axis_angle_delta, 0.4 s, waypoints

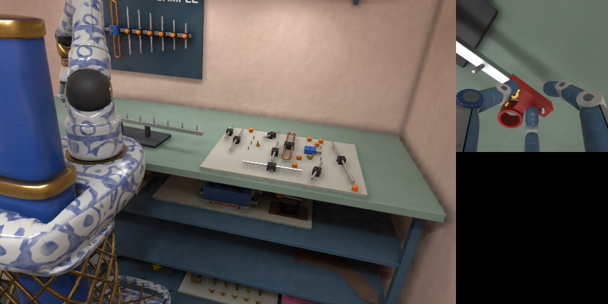R 413 336 104, -2 -1 -100, -11 99 -1, 36, tips 0 -28 148, 22 12 147, -22 12 147. Base. Camera -656 -537 500, 89 20 -41, 25 -97 6

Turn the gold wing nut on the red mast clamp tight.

position: 0.2 0.6 0.6; rotation: 0.03 0.01 -1.00 6.1; gripper: 3.2; thumb: 0.0 0.6 -0.2; index: 0.0 0.0 0.0; middle: -0.1 0.0 0.0
base: 0.0 0.0 0.0
